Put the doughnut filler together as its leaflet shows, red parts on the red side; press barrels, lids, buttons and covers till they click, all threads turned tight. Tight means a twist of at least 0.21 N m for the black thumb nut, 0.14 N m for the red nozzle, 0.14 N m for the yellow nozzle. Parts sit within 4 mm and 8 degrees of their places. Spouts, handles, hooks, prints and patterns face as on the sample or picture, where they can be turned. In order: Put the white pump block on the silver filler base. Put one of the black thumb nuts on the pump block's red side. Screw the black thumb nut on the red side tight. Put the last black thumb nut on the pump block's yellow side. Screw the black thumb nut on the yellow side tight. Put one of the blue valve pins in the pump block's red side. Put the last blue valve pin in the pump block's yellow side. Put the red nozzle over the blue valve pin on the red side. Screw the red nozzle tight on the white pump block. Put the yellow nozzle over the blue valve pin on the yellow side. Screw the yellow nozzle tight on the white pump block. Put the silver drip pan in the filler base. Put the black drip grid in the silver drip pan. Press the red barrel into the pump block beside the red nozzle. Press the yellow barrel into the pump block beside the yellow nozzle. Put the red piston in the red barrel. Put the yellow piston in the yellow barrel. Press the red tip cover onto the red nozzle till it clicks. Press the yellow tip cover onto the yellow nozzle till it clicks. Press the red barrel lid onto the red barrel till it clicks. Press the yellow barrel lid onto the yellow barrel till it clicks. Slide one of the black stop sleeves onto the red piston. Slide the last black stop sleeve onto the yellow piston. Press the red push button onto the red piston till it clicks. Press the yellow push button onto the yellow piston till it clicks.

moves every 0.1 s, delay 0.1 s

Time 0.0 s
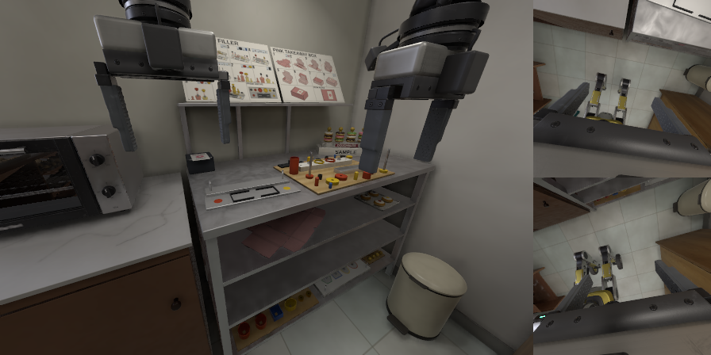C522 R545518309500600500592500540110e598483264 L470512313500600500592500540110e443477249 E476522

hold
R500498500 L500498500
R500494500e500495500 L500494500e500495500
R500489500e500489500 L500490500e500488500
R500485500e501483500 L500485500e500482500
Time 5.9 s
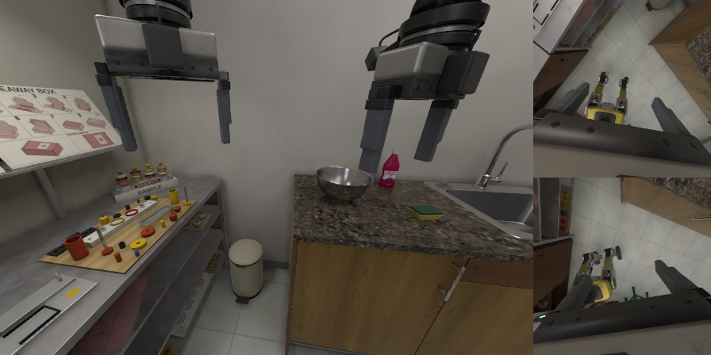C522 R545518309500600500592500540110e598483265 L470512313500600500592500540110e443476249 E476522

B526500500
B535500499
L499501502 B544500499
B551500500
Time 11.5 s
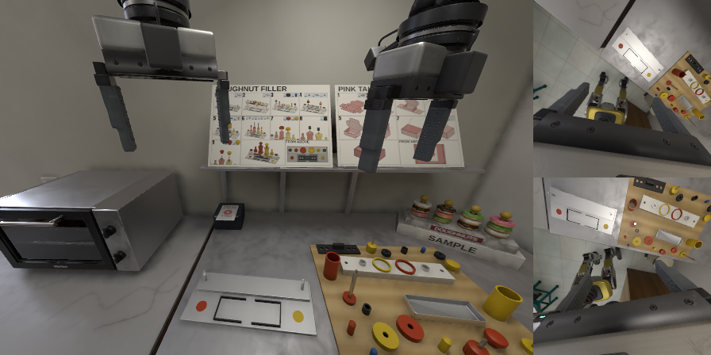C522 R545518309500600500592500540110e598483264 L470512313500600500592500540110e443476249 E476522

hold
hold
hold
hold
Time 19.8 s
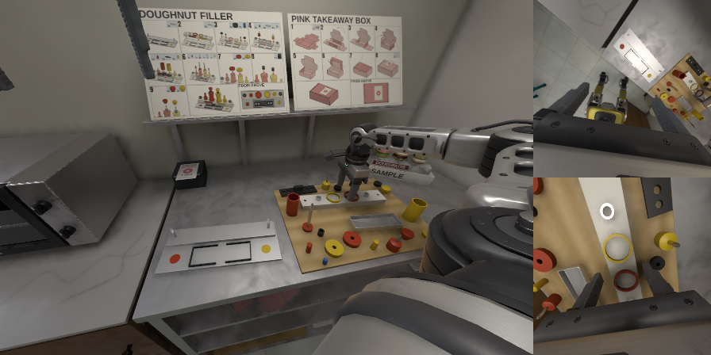C536 R571608374500600500490500599070e600533311 L451506305500600500580500561110e440471237 E462536

R501523500
R500523500
R500516500
R500507500
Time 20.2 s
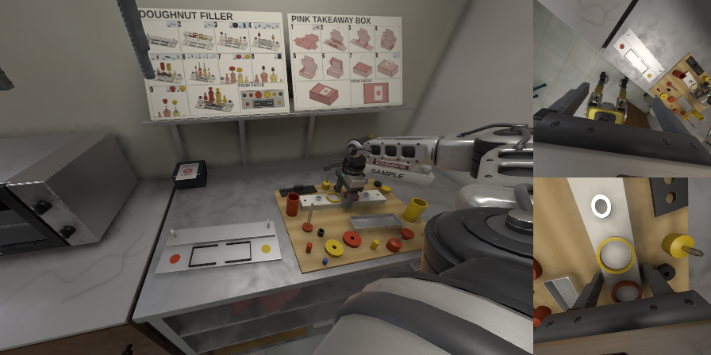C536 R571617374500600500490500599070e598534313 L451506305500600500580500561110e440471237 E462536

R500502500
hold
hold
R499500500500500500460
R499500500500500500460
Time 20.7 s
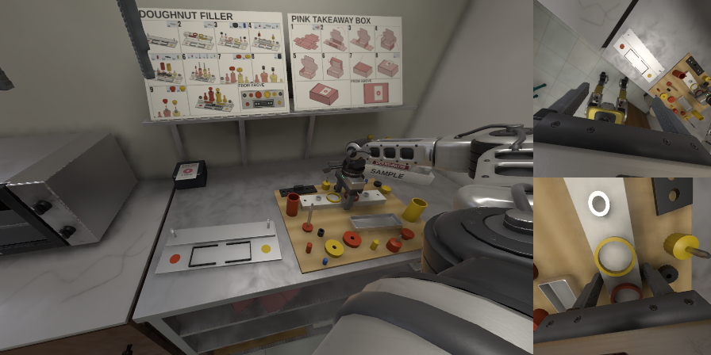C536 R571617374500600500490500599069e598535313 L451506305500600500580500561110e440471237 E462536

R500500500501500500460
R500500500501500500490
R500500500500500500490
R500500500500500500490
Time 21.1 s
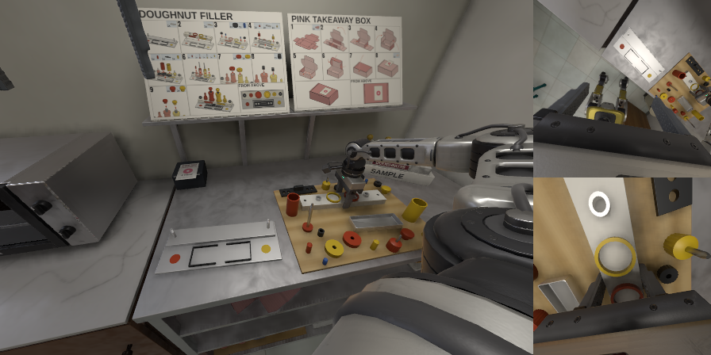C536 R571617374500600500490500599056e598535313 L451506305500600500580500561110e440471237 E462536

hold
hold
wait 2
R500491500500497500500 L494500490
R500482500500494500500 L486500480
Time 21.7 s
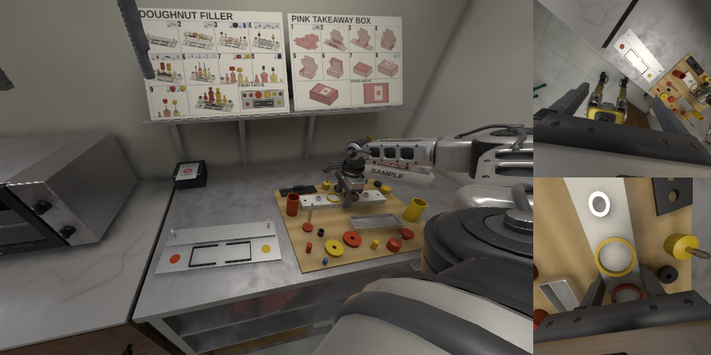C536 R571617374500600500489500599056e598534313 L450506305500600500580500561110e438470235 E462536

R499474500501489500500 L477499468e471492469
R499471499500484500500 L472499460e465493462
R498470500500482500500 L470500458e463498459
R498471500500482500500 L470500457
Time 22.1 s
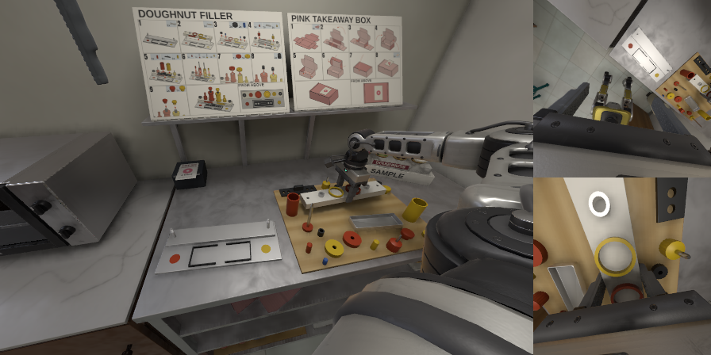C536 R571607374500600500470500595056e600533310 L440506290500600500580500561110e424468219 E462536

R497472499500482500500 L469500457
R496472498500482500500 L469499456e469510461
R495472498500481500500 L470500456
R493473498500481500500 L470500458
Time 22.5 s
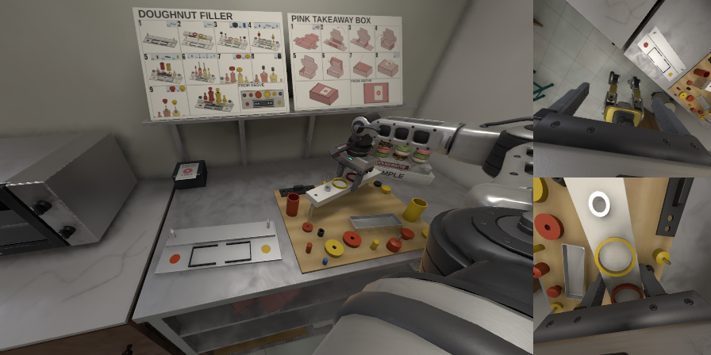C536 R569595373500600500444500583056e601532309 L427506271500600500580500561110e411472201 E462536

R491474497500482500500 L474499464
R490475496500482500500 L479500471
R487476495500482500500 L487500482e495505484
R484479494500482500500 L495500491
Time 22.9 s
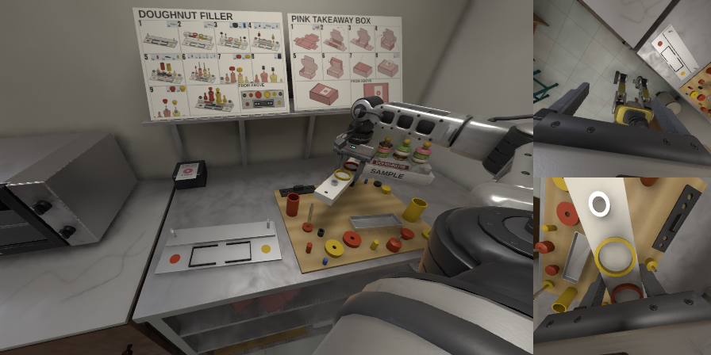C536 R565584372500600500423500563056e601531309 L416506257500600500580500561110e405476189 E462536

R480484494500482501500
R477488493500482501500
R475493491500481500500 L499500500
R474498490500481500500
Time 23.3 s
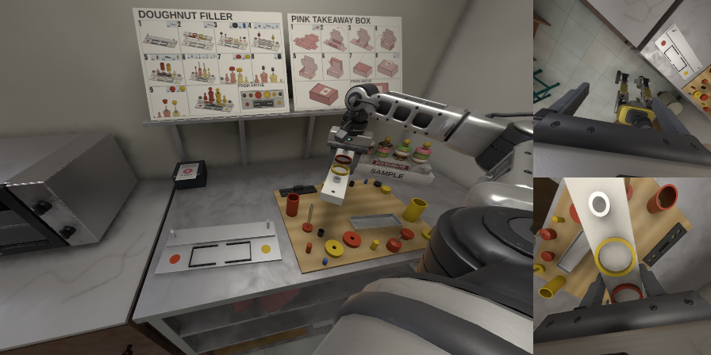C536 R556578369500600500408500539056e599532312 L416506256500600500580500561110e405476189 E462536

R472502490499482500500
R470503490499482500500
R468503489500481500500
R468503488500481500500
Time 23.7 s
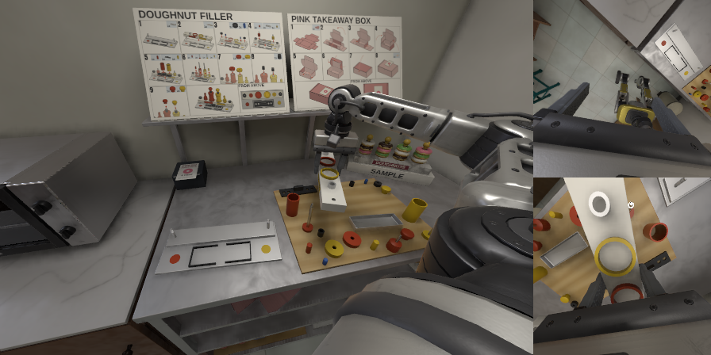C536 R544579364500600499401500511056e595533316 L416506256500600500580500561110e405476189 E462536

R469504489500482500500
R469504489500482500500
R469504489499482500500e485501514
R468503489499482500500
